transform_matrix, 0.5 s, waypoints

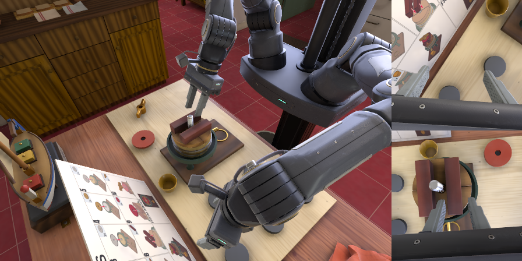R 542 -6 193, 40 2 -92, 5 -100 0, 36. L 692 280 143, 19 -32 -93, -86 -52 0, 88. Camera 807 416 640, -36 -57 -74, -82 57 -4
right matrix: 0.916 0.050 0.399 0.542 0.046 -0.999 0.019 -0.006 0.400 0.001 -0.917 0.193; gripper: 0.036
left matrix: 0.480 -0.856 0.193 0.692 -0.794 -0.517 -0.319 0.280 0.373 0.000 -0.928 0.143; gripper: 0.088

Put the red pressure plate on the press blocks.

right matrix: 0.858 0.214 0.466 0.592 0.181 -0.977 0.115 -0.075 0.480 -0.014 -0.877 0.236; gripper: 0.087
left matrix: 0.487 -0.851 0.195 0.693 -0.789 -0.525 -0.319 0.280 0.373 0.001 -0.928 0.143
